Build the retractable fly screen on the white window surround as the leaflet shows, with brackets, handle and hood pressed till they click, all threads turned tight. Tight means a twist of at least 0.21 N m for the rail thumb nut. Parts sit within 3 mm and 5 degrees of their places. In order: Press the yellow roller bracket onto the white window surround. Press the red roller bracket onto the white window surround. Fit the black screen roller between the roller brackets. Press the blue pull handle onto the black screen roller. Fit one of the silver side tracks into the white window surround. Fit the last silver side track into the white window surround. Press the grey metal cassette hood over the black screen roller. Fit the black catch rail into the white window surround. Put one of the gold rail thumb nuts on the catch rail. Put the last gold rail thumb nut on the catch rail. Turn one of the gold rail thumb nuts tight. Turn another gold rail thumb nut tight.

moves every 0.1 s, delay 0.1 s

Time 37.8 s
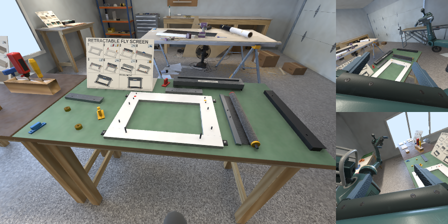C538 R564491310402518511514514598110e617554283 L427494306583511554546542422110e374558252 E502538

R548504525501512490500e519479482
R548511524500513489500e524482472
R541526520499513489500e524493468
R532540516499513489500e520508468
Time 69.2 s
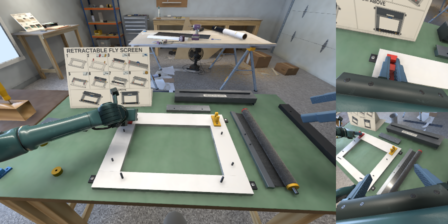C538 R598557327448564556573500568110e633571240 L462605378504562578600500495012e399565291 E502538

L500502500499500500500
L500502500498500500500
hold
hold
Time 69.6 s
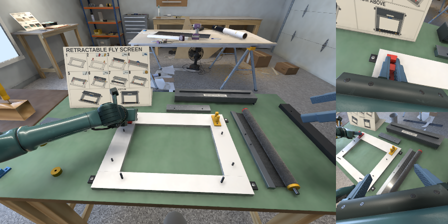C538 R598557327448564556573500568110e633571239 L463605378504562579600499495011e399565290 E502538

hold
hold
L500500500500500500500
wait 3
L500500500500500500519
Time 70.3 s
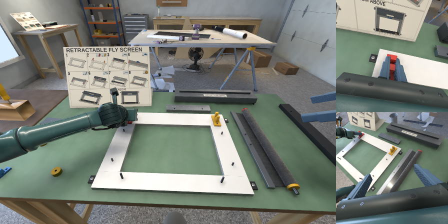C538 R599557327448564556573500568110e633571239 L462605378504562579600499495011e399565290 E502538

hold
hold
hold
L500496499499500500500
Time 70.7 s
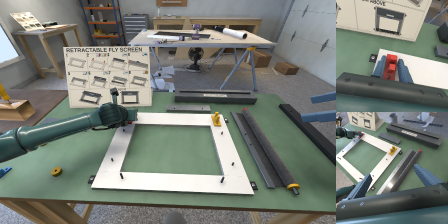C538 R598557327448564556573500568110e633571239 L463605378504562579600499495030e399565290 E502538

L500484493498500500500
L498471490
L493460495499502500500
L488453502499505500500
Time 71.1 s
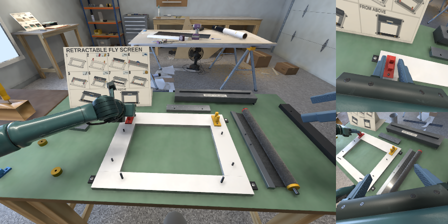C538 R598557327448564556573500568110e633571239 L461593375505563577600500494030e396560289 E502538

L483452507500506499500
L479454509500507499500e487477492
L474457506499507500500e484475488
L469462498500508500500e481482481
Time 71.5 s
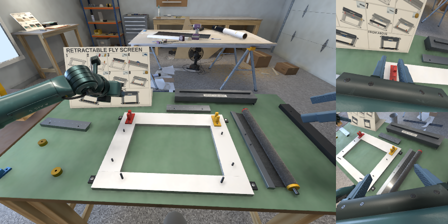C538 R599557327448564556573500568110e633571239 L452573378513564576599499484030e390549285 E502538

L463472487500508500500e474489469
L460483477500508499500
L460492470499507500500
L461498466499507500500
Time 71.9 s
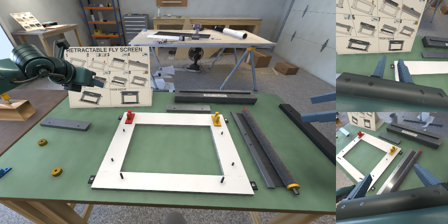C538 R599557327448564556573500568110e633571239 L434564369521564574596499473030e378545269 E502538

L464501463500507500500
L467502460500507500500
L472503457499507500500
L475504455499507500500
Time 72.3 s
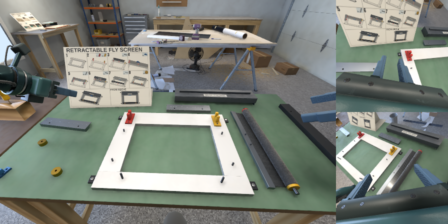C538 R599557327448564556573500568110e633571239 L420565351529565571593499463030e371542245 E502538

L479505455500506500500
L484506458499506500500e500491450
L489504468499505500500
L493502480
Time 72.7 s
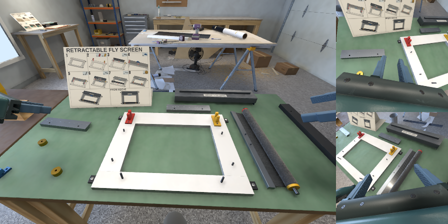C538 R598557327448564556573500568110e633571239 L412566334535565568590499456030e370538227 E502538

L497502490
L500502497499501500500
hold
L500500501500500500500
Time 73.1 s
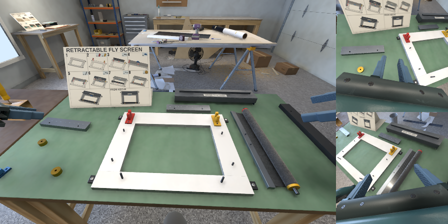C538 R598557327448564556573500568110e633571239 L411567330536565567589499454030e371537221 E502538

R500501500
R501504502499503500500
R502510505497507499500
R503518509495513499500
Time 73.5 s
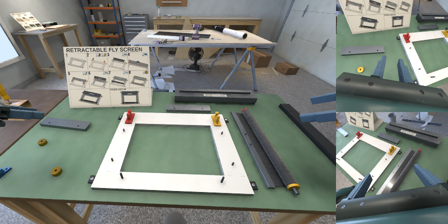C538 R599559328451566557577501564110e633571239 L411567331536565567589499454030e371537221 E502538

R505525512493519499500
R506530513493522498500
R506531513496524498500
R504531512499525499500e501500491
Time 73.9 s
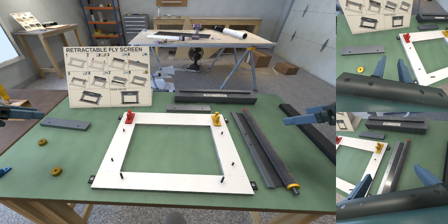C538 R601572334473572564593504535110e634571236 L411567331536565567589499454030e371537221 E502538

R502528510501523500500e502497491
R499524507503520501500e501498493
R496520505505517502500e501498493
R494515503506513503500e501498494
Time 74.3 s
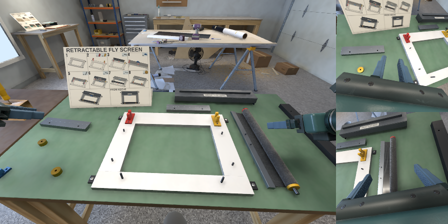C538 R602582337492570571600504508110e634570234 L411567331536565567589499454030e371537221 E502538

R493511501505509503500e501499495
R494507500504505503500e500499497
R496503500502502502500e500499498
Re500499500
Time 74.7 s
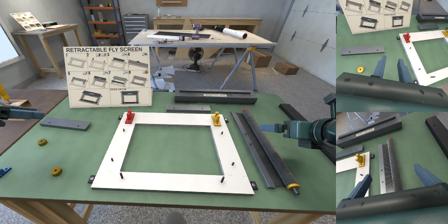C538 R599586338498564577600508496110e635569231 L411567331536565567589499454030e371537221 E502538

hold
hold
R500503500500500500461
R500515500
R500527500500501500460
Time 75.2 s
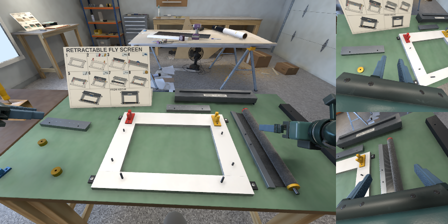C538 R599587338498564577600508496106e634571231 L411567331536565567589499454030e371537221 E502538

R500528500501501500460
R500522500501500500460
R500513499500500500463
hold
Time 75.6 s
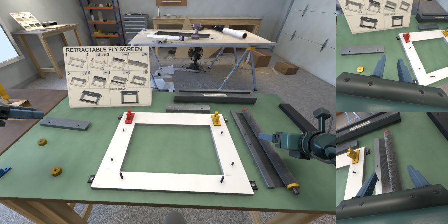C538 R599598338498564577600508495070e632576229 L411567331536565567589499454030e371537221 E502538

hold
hold
R500503511
R499508521500500499500
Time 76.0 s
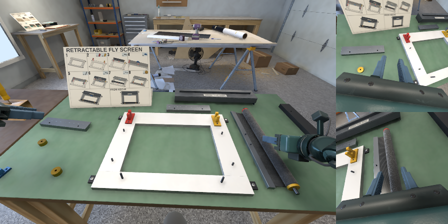C538 R599599339498564577600508495046e631577230 L411567331536565567589499454030e371537221 E502538

R499513520
R499516514
R500515509
R500513507
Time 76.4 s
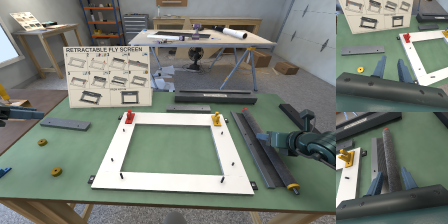C538 R599605346499564577600508495046e628583236 L411567331536565567589499454030e371537221 E502538

R499508504
hold
hold
R500500499500500500460
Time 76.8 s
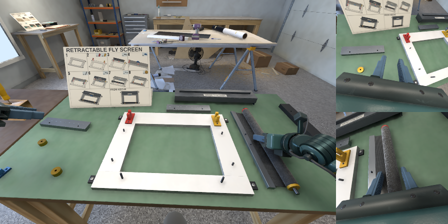C538 R598608348499564577600508495046e627584236 L411567331536565567589499454030e371537221 E502538

R501500500500500500460
R500500500500500500460
R500500500
hold
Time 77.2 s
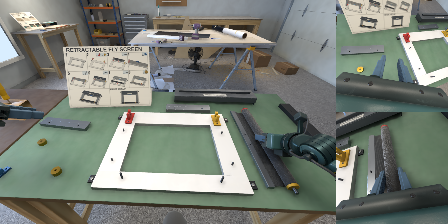C538 R599608348499564577600508495031e627584236 L411567331536565567589499454030e371537221 E502538

R500500500
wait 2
R497488501500498500500e505492503
R492476503500495499500
R485470506501490498500
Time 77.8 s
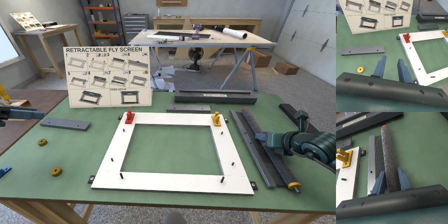C538 R597604348497564577600507497031e627583237 L411567331536565567589499454030e371537221 E502538

R478470508501485499500
R475471509501483499500
R474472509501482498500
R472475510501482498500
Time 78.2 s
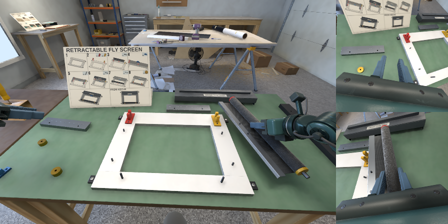C538 R586590352479564574597504524031e629577246 L411567331536565567589499454030e371537221 E502538

R471479510501483498500
R469484511501483498500
R468487511501483499500
R466491511501483499500
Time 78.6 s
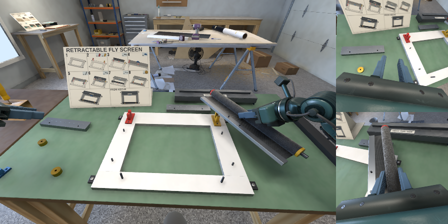C538 R572583357462564566587501549031e624578259 L411567331536565567589499454030e371537221 E502538

R465495512501483498500
R464498513502483499500
R463499512502483499500
R464499512502483499500
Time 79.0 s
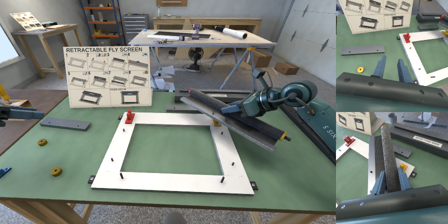C538 R556582362447564555571498571031e616579271 L411567331536565567589499454030e371537221 E502538

R464500512501483499500
R464502512501483499500
R465503511502484499500
R466505511502483499500
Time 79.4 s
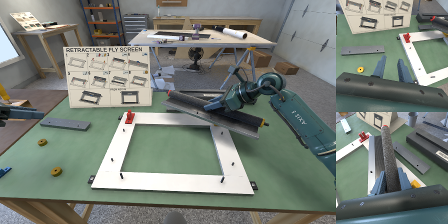C538 R540583368435565540549495587031e605578283 L411567331536565567589499454030e371537221 E502538

R467507511502483499500
R467509511502483499500
R468511510502484499500
R470512509502484499500
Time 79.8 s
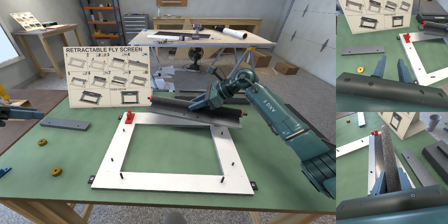C538 R525587372427565523524492597031e591575293 L411567331536565567589499454030e371537221 E502538

R473513509502485499500
R479510508502489500500
R486507504501493500500
R494504502
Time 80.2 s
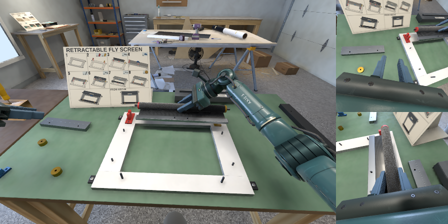C538 R515592375425565511506490599031e579571299 L411567331536565567589499454030e371537221 E502538

R499500501500499500500
hold
hold
R489502497
